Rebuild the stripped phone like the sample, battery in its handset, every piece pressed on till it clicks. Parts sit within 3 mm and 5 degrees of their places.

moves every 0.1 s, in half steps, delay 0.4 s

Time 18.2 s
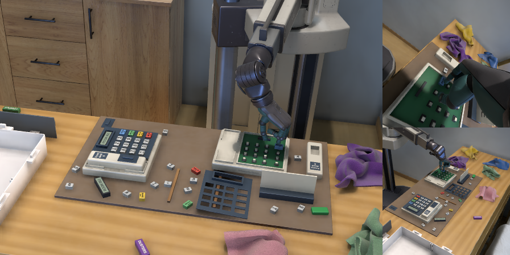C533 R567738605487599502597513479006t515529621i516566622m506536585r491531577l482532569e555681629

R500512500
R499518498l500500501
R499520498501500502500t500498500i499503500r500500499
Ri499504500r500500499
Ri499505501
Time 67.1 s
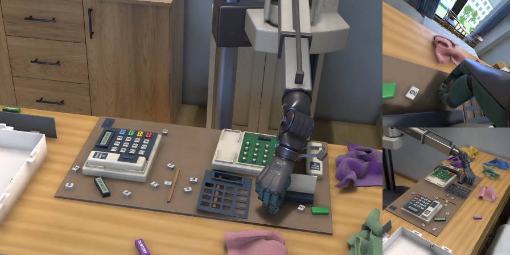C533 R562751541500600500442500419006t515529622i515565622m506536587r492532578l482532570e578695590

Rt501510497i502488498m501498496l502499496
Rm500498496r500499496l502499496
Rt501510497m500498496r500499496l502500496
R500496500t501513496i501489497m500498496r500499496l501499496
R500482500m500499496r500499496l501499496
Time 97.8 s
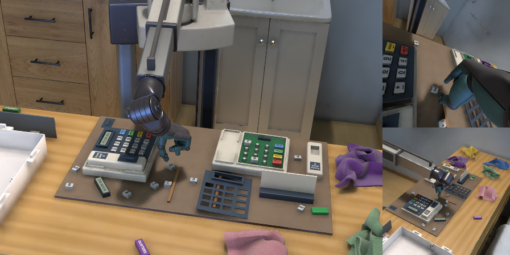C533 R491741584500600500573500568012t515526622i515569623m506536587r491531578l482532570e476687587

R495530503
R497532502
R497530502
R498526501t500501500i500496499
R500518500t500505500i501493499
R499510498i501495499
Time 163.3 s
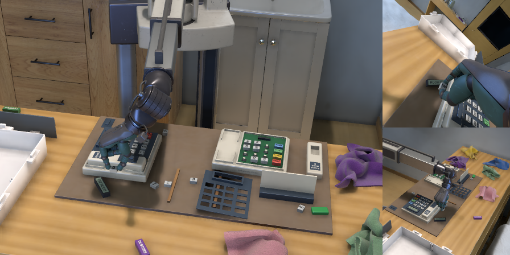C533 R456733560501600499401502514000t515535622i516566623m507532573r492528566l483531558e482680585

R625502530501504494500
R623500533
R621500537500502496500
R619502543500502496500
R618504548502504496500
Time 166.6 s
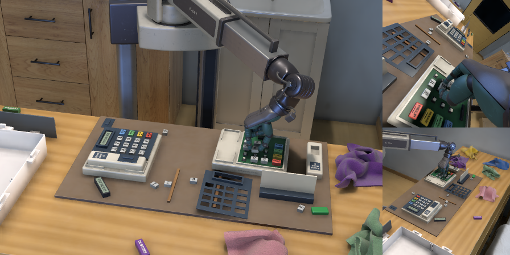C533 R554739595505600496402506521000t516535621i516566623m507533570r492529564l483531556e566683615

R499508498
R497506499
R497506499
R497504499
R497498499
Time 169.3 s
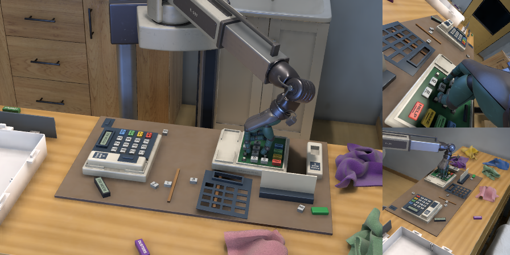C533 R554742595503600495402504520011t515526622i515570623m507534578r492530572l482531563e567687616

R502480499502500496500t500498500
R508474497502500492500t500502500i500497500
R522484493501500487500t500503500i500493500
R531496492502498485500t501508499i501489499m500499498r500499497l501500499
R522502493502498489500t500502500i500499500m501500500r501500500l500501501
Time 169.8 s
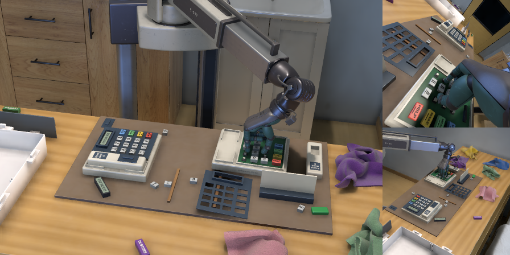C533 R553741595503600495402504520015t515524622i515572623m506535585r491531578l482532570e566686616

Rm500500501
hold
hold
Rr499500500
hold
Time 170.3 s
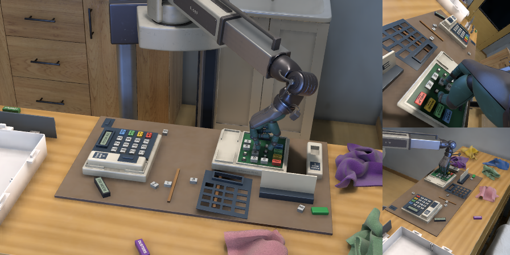C533 R559738594513599497403513520006t516528621i516564622m506536586r491531578l482532569e567681615

hold
R499502503
R500504507
R499508506
R498510501
hold
R499502498
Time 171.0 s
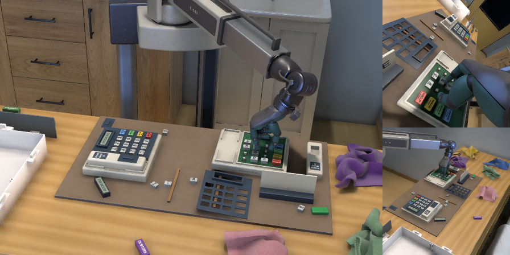C533 R559738594513599497403514520010t515527622i515568623m506536587r491531579l482533570e567681615

R501502497499500498500
hold
hold
R499500498
R499496498
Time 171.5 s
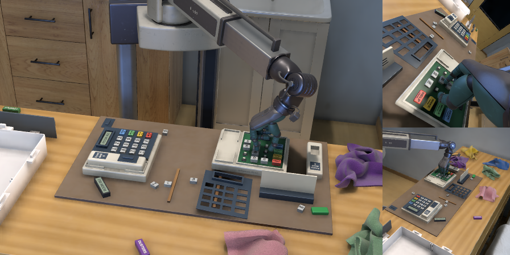C533 R559740595513599497403514520010t515527622i515568623m506536587r491531579l482533570e567683616

R499492498
R497490495
R495492492
hold
hold
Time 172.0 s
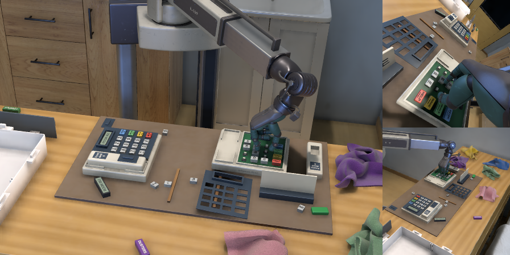C533 R560739595514599497403514520010t515527622i515568623m506536587r491531579l482533570e567682616

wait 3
R499506498
R499510498
R499512498
R499512498
R499514498
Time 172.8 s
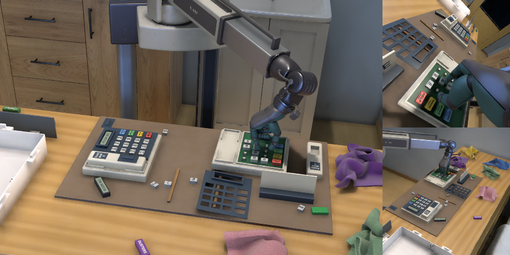C533 R559738594514599497403514520010t515527622i515568623m506536587r491531579l482533570e567681615

R499518498
R499516498502500499500
R501516497i500502500
hold
Ri500504500
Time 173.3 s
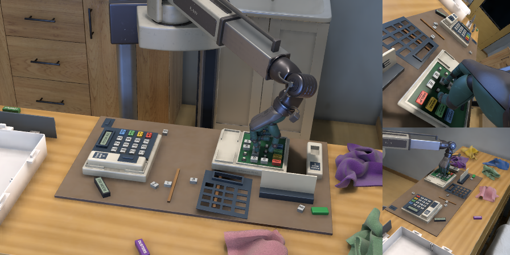C533 R559740594513599497403514520010t515527622i515567623m506536587r491531579l482533570e567683615

R502514496
R502504496i500504500
R501494497
R499482498
R493472497t500499500i500502500
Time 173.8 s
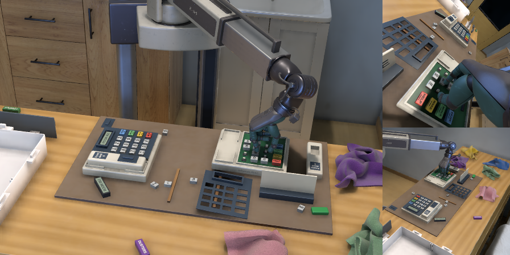C533 R559740594512599497403513520009t515527622i515566623m506536587r491531579l482533570e567683614

R474470488503490501500i500501500
R448472474506476501500t500499500
R418478460507464503500
R394486449508454505500
R382492444509446506500
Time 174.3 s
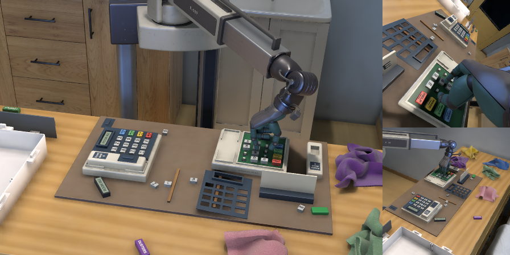C533 R559737594514599497403514520011t515527622i515570623m506536587r491531579l482533570e567680614

R377496448510444508500
R375498449509444511500
R376500450507442512500
R375502451505440511500
R375504456503438512500
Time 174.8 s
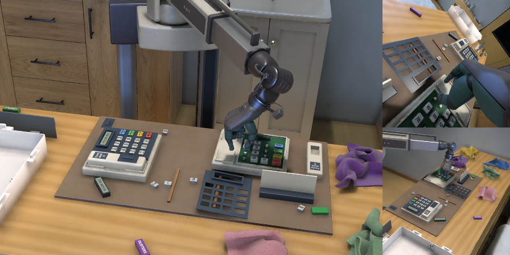C533 R536732583510599509402511486012t515526622i515570623m506536587r491531579l482533570e548676609

R378510461502438515500
R386516466501440513500
R406522472500448512500
R427530478499458510500
R456534487497474507500
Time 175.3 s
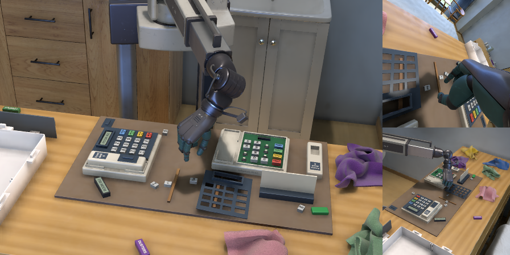C533 R499732570491598517426505433012t515526622i515570623m506536587r491531579l482533570e514678607

R480532494498488504500
R493520497
hold
hold
hold
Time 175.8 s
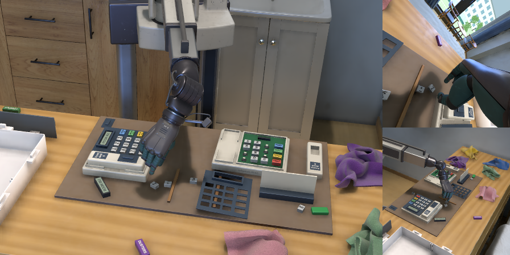C533 R480738564477597512455501411012t515526622i515570623m506536587r491531579l482533570e499684609

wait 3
R502512499
R502524499499498498500
R502532499
R502534499
R501532497
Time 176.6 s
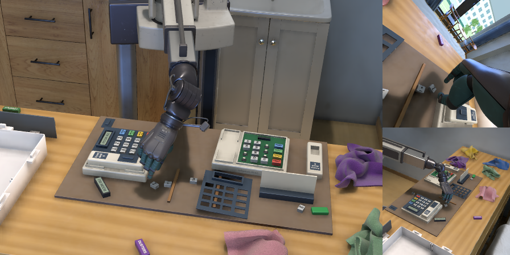C533 R479741564476597511456500410012t515526622i515570623m506536587r491531579l482533570e498686609

R501528497t500501500i500502500
R499520498t500505500i500499500
R500510500
Rt500504500
Rt500504500i500498500
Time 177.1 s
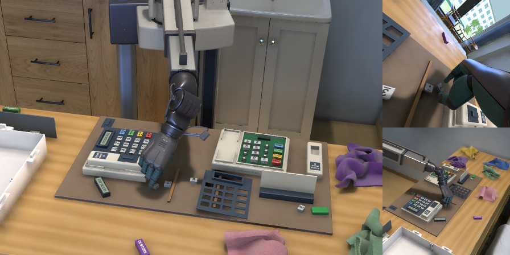C533 R480750564477597511457500410012t515526622i515570623m506536587r491531579l482533570e498694609

hold
Rt500504500
Rt500504500i500498500
hold
Rt500503500
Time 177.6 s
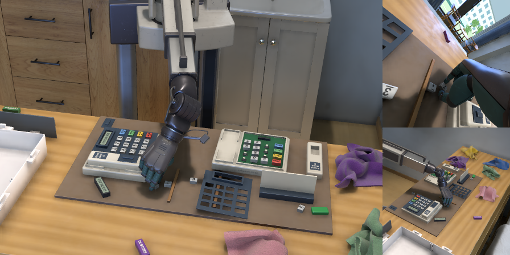C533 R480751564477597511457500410006t515532622i516569623m506536587r491531579l482533570e498695609

Rt500503500i500498500
Rt500504500
Rt500504500i500497500
Rt500503499m500500499r500500499
Rt501507497i501493499m500499496r500499496l501499498
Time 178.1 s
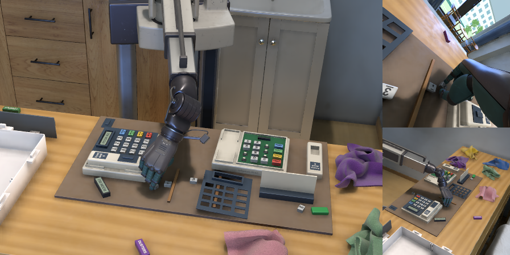C533 R480751564477597511457500410001t515536622i516567623m506536587r491531579l482533570e498695609

Rt501511495i501489498m501498496l502499496
Rm501498496r501499496
Rt501513495i501488497m500498496r501499496l502500496
Rm500498496r500499496l501499496
Rm500498496r500499496l501499496
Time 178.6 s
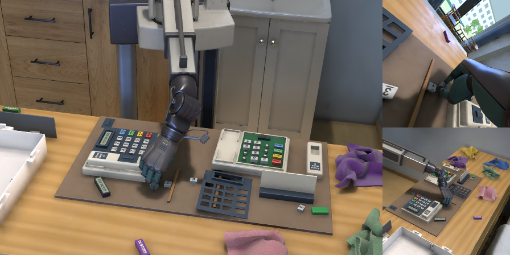C533 R480751564477597511457500410000t515538622i516565623m506536585r491531577l482532569e498695609

Rt502513495m500499496r500499496l501499496
Rm500499496r500499496l501500496
R499498498m500499496r500499496
R499482498m500499496r500499496l500500497
R506460501m500499496r500500496
R530440507502496499500m500499496r500500496
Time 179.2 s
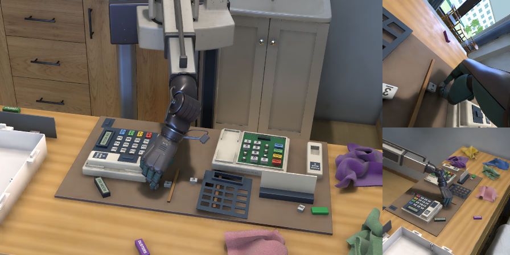C533 R480751564477597511457500410000t514538622i516564622m507533580r492529571l483530562e498695609

R561432514504492500500
R590444523504488500500i502489498m500500497r500500497
R611462534506486498500
R622478543508484497500
R623488548507484496500
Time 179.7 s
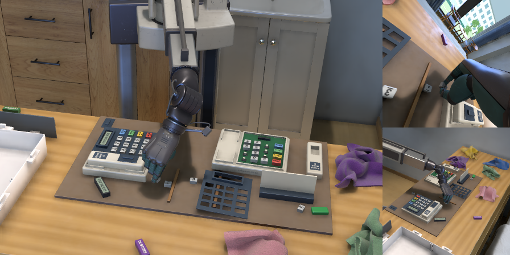C533 R483743565477597511458500409000t515538622i515564622m507532574r492528566l483530557e501688610

R621496556507484496500
R618502560508484497500
R613506563508484497500
R603508562508484497500
R584512558506486498500
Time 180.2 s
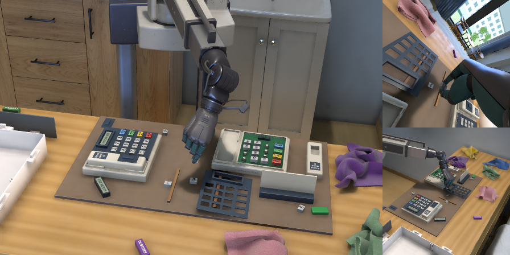C533 R512733574477596512470505405000t515538622i516564623m507532571r492528564l483530557e522679620

R566516548506490498500
R542522533503494498500
R522522517502496499500t503513495m500500499
R508514505
hold
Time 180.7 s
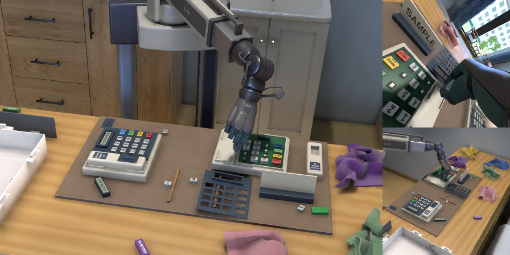C533 R542735593475596514485511402000t515538622i516564623m507532571r492528564l483530557e545679636

hold
R497500499
hold
hold
hold
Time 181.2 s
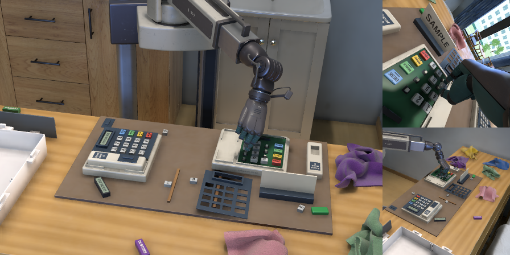C533 R547738596475596515488512401000t515538622i516564623m507532570r492528564l483530557e547682638

R496502498499502498500
R494504499497504499500
R493508500496506500500
R494510499
R497512499
R499510498
R499508498
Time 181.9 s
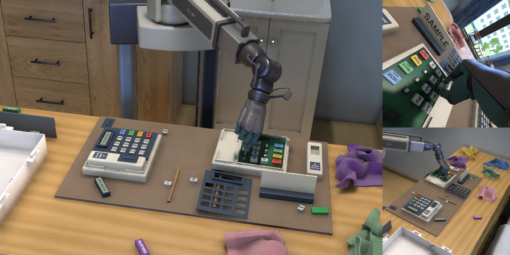C533 R546739596476596514486511402000t515538622i516564623m507532570r492528564l483530557e546682638

R499506498
R499506498
R499506498
hold
R499500498
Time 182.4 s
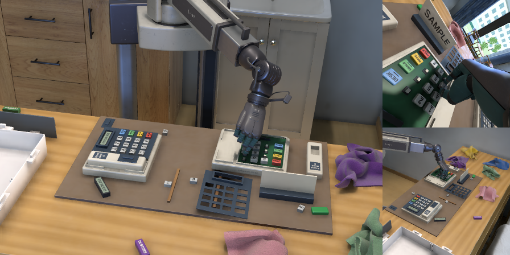C533 R546742596476596514485510402000t515538622i516564623m507532570r492528564l483530557e547685638

R497500499
hold
hold
hold
hold
Rt503511496i501491498
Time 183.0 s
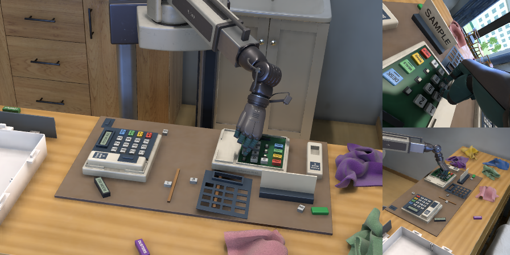C533 R546742596476596513485510402000t515538622i516564623m507532570r492528564l483530557e547685638

Rt501504498i500496499r500500499
R498500497t500499500i500501500r500499500
Rr499500500
Rt500499500r500500499
R497500499t500499500i500501500r500500499
Rt500497500i500502500
Rt500491500i500505500m500500503r500501502l500500502
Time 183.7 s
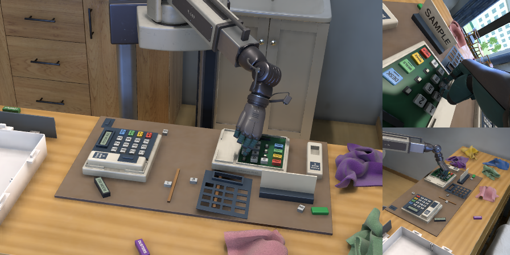C533 R546742596476596514485510402000t516538621i516566623m507532570r492528565l483530557e547685638

Rt500488500i499504500m500501507r499501505l500501508
Rt500487501i499502500r499501506l500500506
Rt500486502i499500500m500503510r499502509l500500507
R498500497t500487502m500502507l500501507
Rt500484503i499504501m500502506r500502505
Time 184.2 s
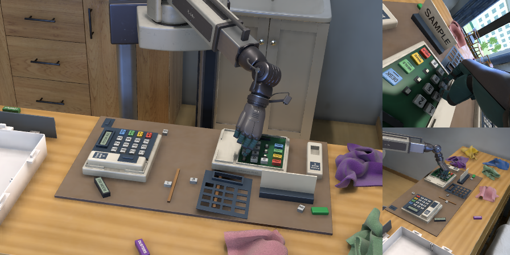C533 R546742596476596513485510402000t515536621i516568623m507532571r492528565l483530557e547685638

R498498497t500484503i499506501l500502504
R499496498t500484503i499508501m499501503r500501501l500501502
R497486502500500493500t500484502i499510500m499501503l500501502
R495474508501502483500t500490502i500499500
R494476516500502474500t500504500i501493500
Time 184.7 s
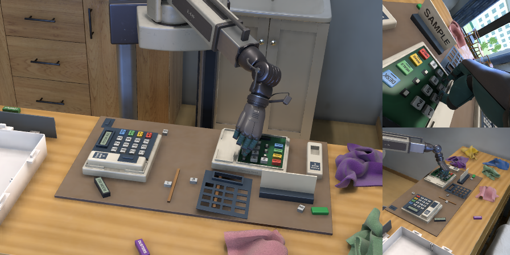C533 R546742595476596513485510402006t515530620i516566622m507535582r491531577l482531568e546685638

R493490526500504469500t500515498i501487499m500499499r500499498l500500499
R493498523500504474500t500504499i500498500m500500501r500499500l500500501
R495500518500502481500t500502500
R495502508500502488500t500501500
Rt500503500i500501500
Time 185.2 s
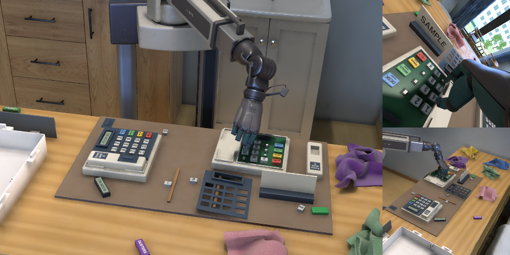C533 R546738597487598514485512402021t515517623i515571623m506536586r491532578l482532570e541681640

Rr500500499
hold
hold
R500508500
R501516502
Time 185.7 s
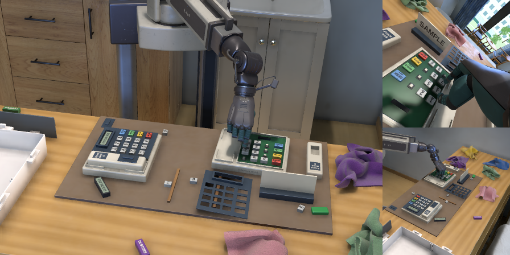C533 R546738601502599514485514402011t515526622i515568623m506536587r491531579l482532570e534680645

R501516502
R500514500502498499500
R500516500i500501500
R500520500
R500522500
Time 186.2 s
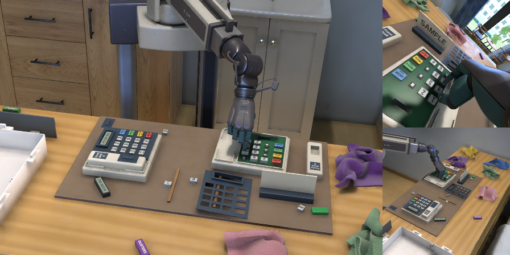C533 R546740602502599513485514402010t515527622i515567623m506536587r492531578l482532570e535682645

R498520501i500503500
hold
Ri500504501
Ri500502501
R501508502i500503501
